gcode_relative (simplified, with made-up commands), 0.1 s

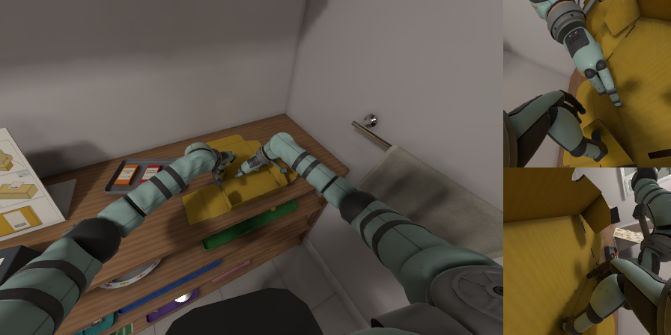R 571 -111 874, 42 11 -90, -22 97 2, 52, tips 14 -7 102, 13 80 106, 6 36 62. L 601 -40 897, 31 6 -95, -57 81 -13, 24, tips 18 -14 91, 13 -66 91, 5 -37 62. Base. Head -13 43. Camera 110 -19 1419, 66 -17 -74, -23 -97 2

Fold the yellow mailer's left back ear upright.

T1 G91 G1 X0.0 Y0.0 Z0.0 A0.0 B0.0 C0.0 S51.7
T2 G91 G1 X1.6 Y-5.4 Z-7.0 A0.0 B0.0 C0.0 S27.3
